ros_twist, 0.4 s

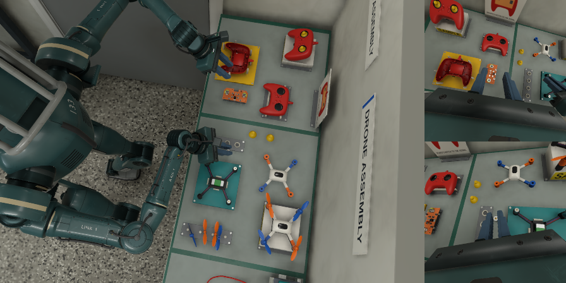R 554 95 76, 69 18 -70, 26 -96 1, 11. L 511 330 192, 62 -1 -78, -1 -100 0, 35. Base. Camera 576 -263 1253, -6 31 -95, 98 18 -1

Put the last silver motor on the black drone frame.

right_twist: {linear: {x: -0.110, y: -0.183, z: 0.027}, angular: {x: 0.00, y: 0.02, z: 0.01}}
right_gripper: {position: 0.009}
left_twist: {linear: {x: 0.000, y: 0.000, z: 0.000}, angular: {x: 0.00, y: 0.00, z: 0.00}}
left_gripper: {position: 0.035}
cmd_vel: {linear: {x: 0.000, y: 0.000}, angular: {z: 0.000}}
